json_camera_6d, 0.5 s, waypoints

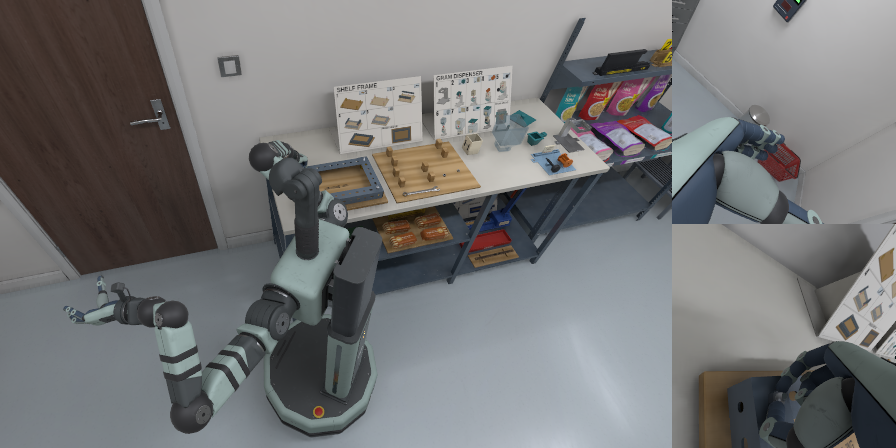R -161 -226 1733, -4 64 77, 54 -64 56, 3, tips 13 27 90, 17 48 92, 6 38 58, -8 35 53. L -613 173 992, -70 -54 46, 67 -72 19, 81, tips 13 10 103, 18 -89 104, 3 -89 105, -11 -90 102. Base. Camera 2081, 4 -64 -77
{"right": {"position": [-0.161, -0.226, 1.733], "rotation": [-0.844, -0.433, 0.317, 0.535, -0.636, 0.556], "gripper": 0.003, "thumb": [0.013, 0.027, 0.090], "index": [0.017, 0.048, 0.092], "middle": [0.006, 0.038, 0.058], "ring": [-0.008, 0.035, 0.053]}, "left": {"position": [-0.613, 0.173, 0.992], "rotation": [-0.231, -0.446, -0.865, 0.671, -0.717, 0.191], "gripper": 0.081, "thumb": [0.013, 0.010, 0.103], "index": [0.018, -0.089, 0.104], "middle": [0.003, -0.089, 0.105], "ring": [-0.011, -0.090, 0.102]}, "base": [0.000, 0.000, 0.000]}

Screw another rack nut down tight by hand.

{"right": {"position": [-0.162, -0.225, 1.733], "rotation": [-0.844, -0.428, 0.323, 0.535, -0.634, 0.558], "gripper": 0.009, "thumb": [0.014, 0.024, 0.090], "index": [0.016, 0.053, 0.092], "middle": [0.006, 0.038, 0.058], "ring": [-0.008, 0.035, 0.052]}, "left": {"position": [-0.613, 0.172, 0.992], "rotation": [-0.234, -0.448, -0.863, 0.679, -0.711, 0.185], "gripper": 0.081, "thumb": [0.013, 0.010, 0.103], "index": [0.018, -0.089, 0.104], "middle": [0.003, -0.089, 0.105], "ring": [-0.011, -0.090, 0.102]}, "base": [0.000, 0.000, 0.001]}
